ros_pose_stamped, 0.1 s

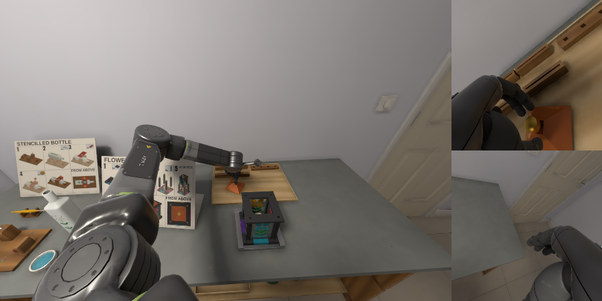R 418 -127 521, 0 0 -100, 100 0 0, 96, tips 15 -12 123, 21 106 124, 4 106 125, -13 107 122, -28 104 102. L 519 444 73, 1 0 -100, -69 -72 0, 38, tips 15 -20 124, 24 -73 126, 6 -73 125, -10 -40 67, -22 -39 59. Base. Head 44 31. Camera 75 64 630, 59 59 -54, 70 -72 -2
right_pose: {position: {x: 0.4177, y: -0.1272, z: 0.5213}, orientation: {x: 0.707, y: 0.707, z: 0.002, w: 0.001}}
right_gripper: {position: 0.0960}
right_thumb: {thumb_x: 0.0150, thumb_y: -0.0120, thumb_z: 0.1231}
right_index: {index_x: 0.0211, index_y: 0.1056, index_z: 0.1242}
right_middle: {middle_x: 0.0040, middle_y: 0.1063, middle_z: 0.1253}
right_ring: {ring_x: -0.0125, ring_y: 0.1067, ring_z: 0.1216}
right_little: {little_x: -0.0281, little_y: 0.1044, little_z: 0.1022}
left_pose: {position: {x: 0.5189, y: 0.4436, z: 0.0730}, orientation: {x: -0.927, y: 0.375, z: -0.003, w: 0.000}}
left_gripper: {position: 0.0380}
left_thumb: {thumb_x: 0.0148, thumb_y: -0.0203, thumb_z: 0.1242}
left_index: {index_x: 0.0239, index_y: -0.0733, index_z: 0.1255}
left_middle: {middle_x: 0.0063, middle_y: -0.0734, middle_z: 0.1253}
left_ring: {ring_x: -0.0100, ring_y: -0.0402, ring_z: 0.0665}
left_little: {little_x: -0.0217, little_y: -0.0386, little_z: 0.0593}
base: {forward: 0.0000, left: 0.0000, turn_left: 0.000}
head: {pan: 0.770, tilt: 0.549}

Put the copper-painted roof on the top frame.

right_pose: {position: {x: 0.4178, y: -0.1269, z: 0.5212}, orientation: {x: 0.707, y: 0.707, z: 0.002, w: 0.000}}
right_thumb: {thumb_x: 0.0149, thumb_y: -0.0120, thumb_z: 0.1231}
left_pose: {position: {x: 0.5190, y: 0.4434, z: 0.0729}, orientation: {x: -0.927, y: 0.375, z: -0.003, w: 0.000}}
left_gripper: {position: 0.0320}
left_thumb: {thumb_x: 0.0148, thumb_y: -0.0253, thumb_z: 0.1242}
left_index: {index_x: 0.0239, index_y: -0.0683, index_z: 0.1255}
left_middle: {middle_x: 0.0063, middle_y: -0.0684, middle_z: 0.1252}
left_ring: {ring_x: -0.0101, ring_y: -0.0410, ring_z: 0.0661}
left_little: {little_x: -0.0215, little_y: -0.0386, little_z: 0.0593}
base: {forward: 0.0001, left: 0.0001, turn_left: 0.000}
